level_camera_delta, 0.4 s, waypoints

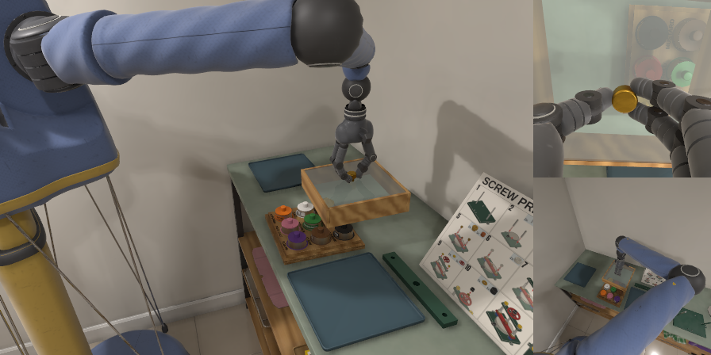R 228 554 1027, 1 100 0, -98 1 -22, 15, tips 0 -20 176, 15 18 178, -15 17 178. Camera 749, -3 47 88, 100 6 0

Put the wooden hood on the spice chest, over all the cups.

R381513476500499501485t500522490i500484493m500483493
